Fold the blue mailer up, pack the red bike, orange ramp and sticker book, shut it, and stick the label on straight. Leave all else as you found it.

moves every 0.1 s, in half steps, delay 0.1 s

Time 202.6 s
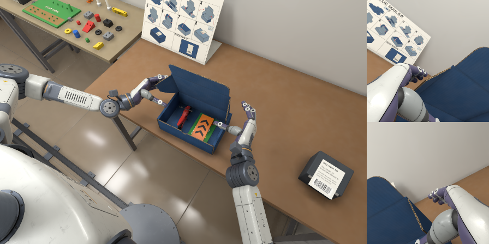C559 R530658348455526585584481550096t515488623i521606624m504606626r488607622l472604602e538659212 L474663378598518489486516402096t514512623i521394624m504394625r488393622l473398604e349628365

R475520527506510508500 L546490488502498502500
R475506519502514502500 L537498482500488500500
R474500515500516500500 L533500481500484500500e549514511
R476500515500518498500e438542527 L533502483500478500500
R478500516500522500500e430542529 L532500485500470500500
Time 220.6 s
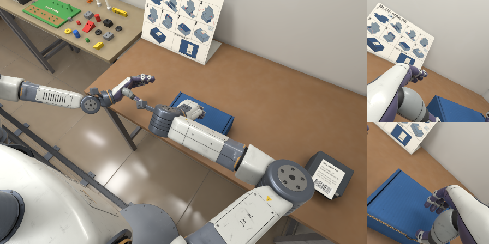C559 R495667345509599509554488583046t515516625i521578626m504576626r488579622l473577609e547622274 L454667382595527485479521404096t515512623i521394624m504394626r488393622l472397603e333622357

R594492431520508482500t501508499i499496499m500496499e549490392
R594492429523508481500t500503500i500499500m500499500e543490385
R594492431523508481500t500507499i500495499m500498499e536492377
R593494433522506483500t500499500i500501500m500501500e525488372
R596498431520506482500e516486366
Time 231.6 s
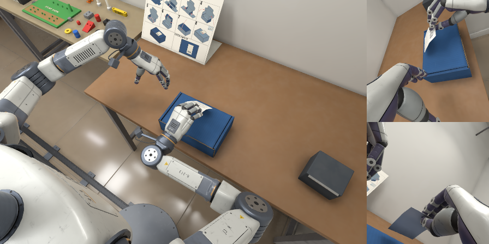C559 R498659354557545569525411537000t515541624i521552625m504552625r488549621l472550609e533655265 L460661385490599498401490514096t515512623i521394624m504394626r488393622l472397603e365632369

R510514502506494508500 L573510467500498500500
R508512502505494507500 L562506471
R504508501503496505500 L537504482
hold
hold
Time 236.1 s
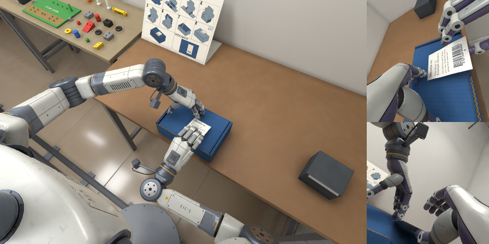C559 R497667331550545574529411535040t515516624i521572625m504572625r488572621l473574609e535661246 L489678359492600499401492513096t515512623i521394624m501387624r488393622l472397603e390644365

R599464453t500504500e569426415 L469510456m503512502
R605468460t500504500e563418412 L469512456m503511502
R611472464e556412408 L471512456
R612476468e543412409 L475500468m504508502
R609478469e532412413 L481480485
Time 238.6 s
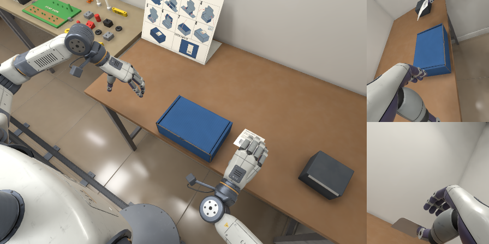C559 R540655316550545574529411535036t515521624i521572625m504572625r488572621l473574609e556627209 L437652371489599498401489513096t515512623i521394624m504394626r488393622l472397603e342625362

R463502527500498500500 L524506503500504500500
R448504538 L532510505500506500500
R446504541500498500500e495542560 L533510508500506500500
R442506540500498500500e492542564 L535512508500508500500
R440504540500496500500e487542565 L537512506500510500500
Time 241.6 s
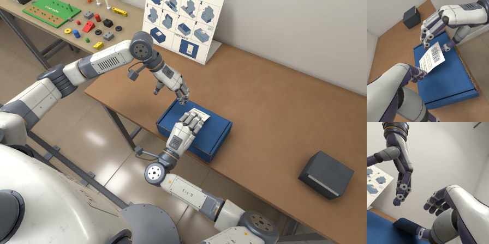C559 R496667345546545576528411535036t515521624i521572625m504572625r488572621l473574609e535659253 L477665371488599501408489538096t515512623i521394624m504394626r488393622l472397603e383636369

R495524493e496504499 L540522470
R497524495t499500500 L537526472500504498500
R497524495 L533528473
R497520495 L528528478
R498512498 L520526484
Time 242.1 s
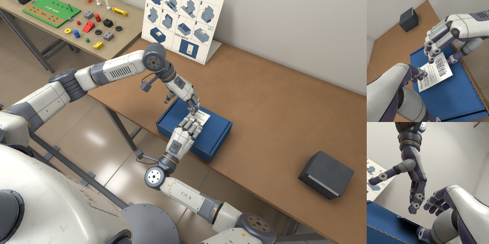C559 R495673344547545576529411536036t515521624i521572625m504572625r488572621l473574609e534661252 L486671364489599501409490540096t515512623i521394624m504394626r488393622l472397603e392639367

L510526492
L505528497
Rt501500500 L502528498
L502528498
L500526498m500499500
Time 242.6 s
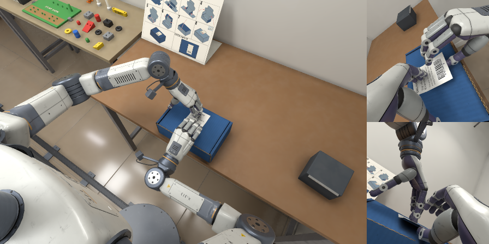C559 R495674344547545576529411536036t515521624i521572625m504572625r488572621l473574609e534661252 L489677362490599501409490540096t515512623i521394624m504395625r488393622l472397603e394642366

L498526500
R500502500 L498524500m500496501
hold
Lm500495501
Li501500500m500494501
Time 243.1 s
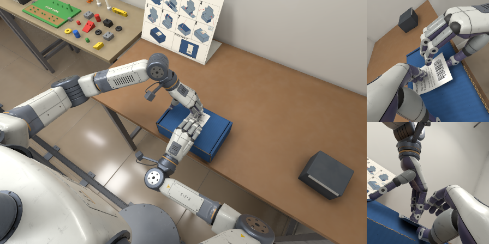C559 R495674344547545576528411535036t515521624i521572625m504572625r488572621l473574609e534661252 L489678362493600501408493540096t515512623i521394624m504397625r488393622l472397603e393643365

Lm500493501
hold
R500500498t500501500 Li500499500m500492501
R497502493 Lm500492501
R496502491 Lm501491501
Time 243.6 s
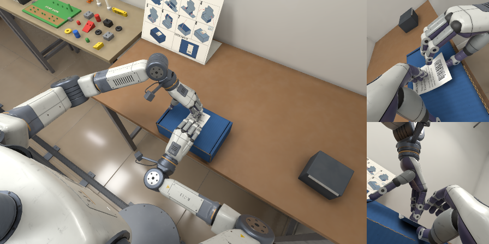C559 R494673343547545576528411535036t515521624i521572625m504572625r488572621l473574609e534661252 L489678362493600501408494540096t515512623i521395624m504397625r488393622l472397603e392643365

R494502490
R494502490 Lm501490500
R494502488 L500524500m500489499
R493502486 Lm500489499
R491502484
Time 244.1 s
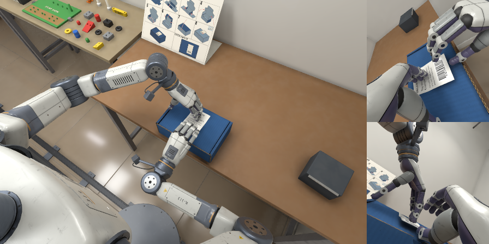C559 R492673340547545576528411536035t515522624i521572625m504572625r488572621l473574609e533662251 L489678362494600501408494540096t515512623i521394624m504396626r488393622l472397603e392643365

R490502481e498504498 Lm500488499
R488500479e498504498
R488498479e497504495 Lm500488498
R488500479e495506493 Lm500487498
R493500486
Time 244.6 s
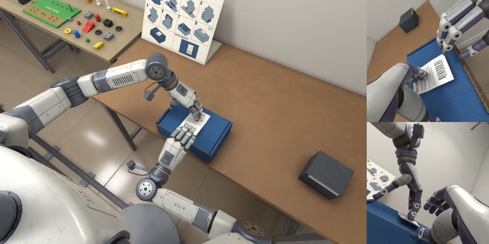C559 R488673334547545576528411536035t515522624i521572625m504572625r488572621l473574609e532664249 L489678362494600501408494540096t515512623i521394624m504394625r488393622l472397603e392643365

hold
hold
hold
hold
hold
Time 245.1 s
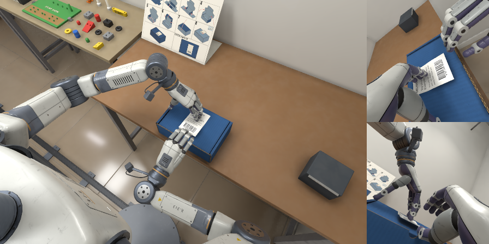C559 R487673333547545576528411536035t515522624i521572625m504572625r488572621l473574609e532664249 L489678362494600501408494540096t515512623i521394624m504391625r488393622l472397603e392644365

R505504503 Lm499492500
Lm499493500
R505504503 Lm499494500
Lm500495500
Lm500496500
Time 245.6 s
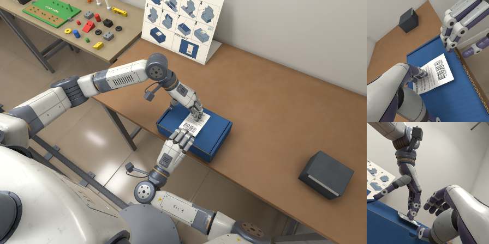C559 R488673333547545576528411535035t515522624i521572625m504572625r488572621l473574609e532664249 L489678362494600501408494540096t515512623i521394624m504390625r488393622l472397603e392644365

Lm500497501
R510496494 L500518500m500498501
R522486476 L500508500m500499501
R534472457e532484450 L498498498
R544462440e538480424 L496488491m500501501
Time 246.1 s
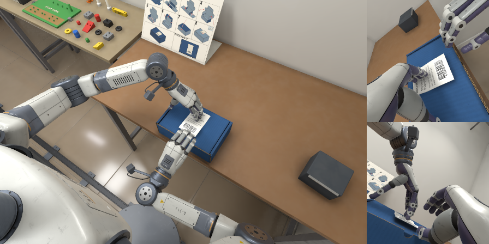C559 R490671330547545576528411536035t515522624i521572625m504572625r488572621l473574609e533663247 L489677362493600501408493540096t515512623i521394624m504389625r488393622l472397603e392643365

R554456432 L490484481m500502501
R563456432 L480486469m500503500e488490506
R575458441 L477498468m500504500
R585460450 L481512473m500503499
R594464458 L489520483
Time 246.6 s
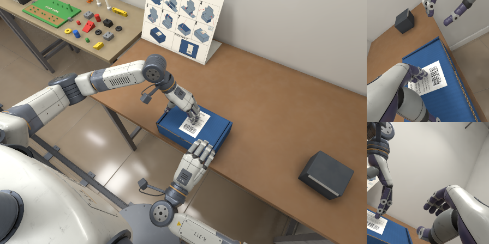C559 R505661315546546576529411536035t515522624i521572625m504572625r488572621l473574609e544653228 L485676356489599501409490540096t515512623i521394624m504393626r488393622l472397603e390642366

R595466460e544400414 L496522491
R593466462e534398415 L497518497
R588468463e521400417 L496518499
R579472469e509412424 L496512499m501499501
R561480477 L498500500m502499502
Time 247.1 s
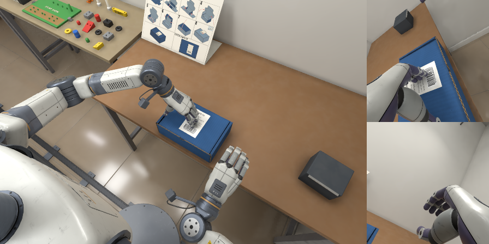C559 R527653306546545576529411536035t515522624i521572625m504572625r488572621l473574609e554630206 L484678355492600501409492540096t515512623i521394624m503394624r488393622l472397603e388644365

R540488487 L495490495
L492484488
L488482481
R500500500 L481488473m500501499
L480500473
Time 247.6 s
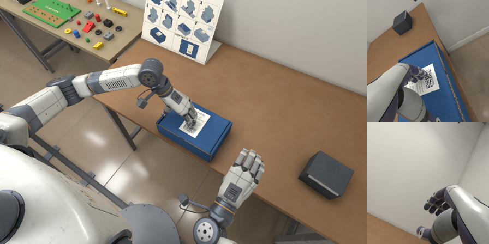C559 R534650303546545576529411536035t515522624i521572625m504572625r488572621l473574609e554620198 L482675351490599501409490540096t515512623i521394624m505393626r488393622l472397603e387643366

L484514478
L491520486
L495522493
L498518498
Lm499499500
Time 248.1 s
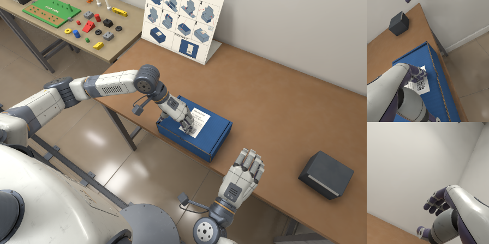C559 R534650303547545576529411536035t515522624i521572625m504572625r488572621l473574609e554620198 L480678348490599501409490540096t515512623i521394624m505394625r488393622l472397603e385645365

L498506500m499499501
L498494500
L498478502m500499501
L497460505
L491448512
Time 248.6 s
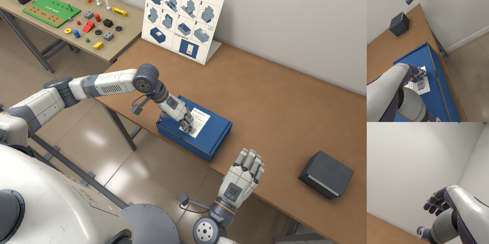C559 R534651303547545576529411536035t515522624i521572625m504572625r488572621l473574609e554620198 L479676348490599501409490540096t515512623i521394624m504393625r488393622l472397603e384645365

L483446521
L481456522
L486476515
hold
hold
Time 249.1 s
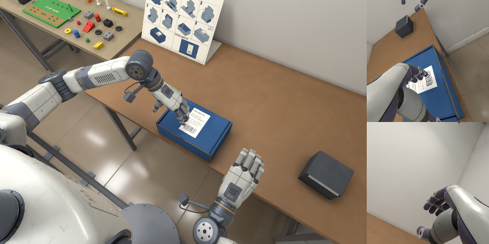C559 R534650303547545576529411536035t515522624i521572625m504572625r488572621l473574609e554620198 L476666352489599501409490540096t515512623i521394624m504393626r488393622l472397603e383640368

hold
hold
hold
R496498499
R497498497
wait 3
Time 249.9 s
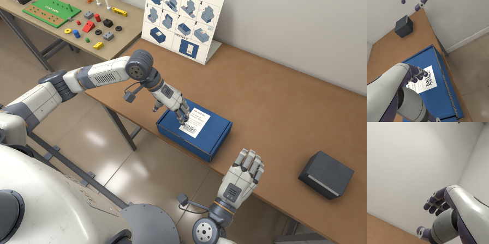C559 R533650303547545576529411536035t515522624i521572625m504572625r488572621l473574609e554620198 L476666352489599501409490540096t515512623i521394624m504393626r488393622l472397603e383640368

L495522497
L491544496
L491558496
L494550499
L498542500
L500530500
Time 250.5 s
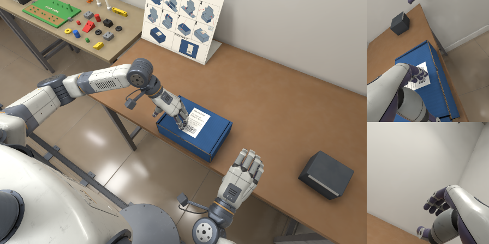C559 R533650303547545576529411536035t515522624i521572625m504572625r488572621l473574609e554620198 L475675351489599501409490540096t515512623i521394624m504393626r488393622l472397603e380643366

L503518505
L508512512
L513512523
L520510531
L524510538m497499500
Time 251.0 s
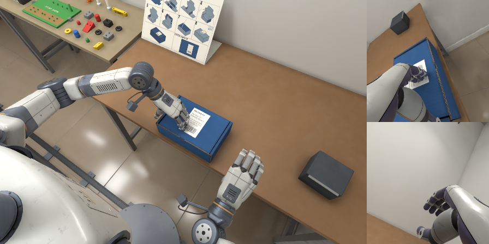C559 R533650302547545576528411535035t515522624i521572625m504572625r488572621l473574609e554620198 L476678352491600501409492540096t515512623i521394624m506394625r488393622l472397603e380645365

L526510541
L525508545m496500501
L525508545
L525508545m496501502
L523508542
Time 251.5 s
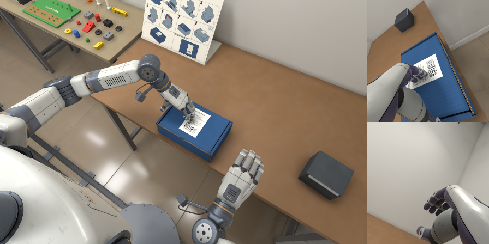C559 R533650303547545576529411536035t515522624i521572625m504572625r488572621l473574609e554620198 L482678361491600500409492541096t515512623i521394624m505392625r488393622l472397603e386643366

L524510538
L524510530m496503501
L527510516
L530510503
L533512489
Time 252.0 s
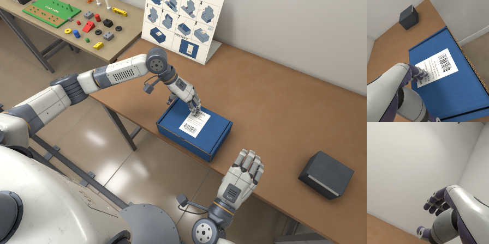C559 R533650303547545576529411535035t515522624i521572625m504572625r488572621l473574609e554620198 L488677368491600500409492541096t515512623i521394624m504394625r488393622l472397603e393642366

L537512480
L536512475501500506500m499494500
L532512475m500491500
L523512481m500489500
Lm500488500
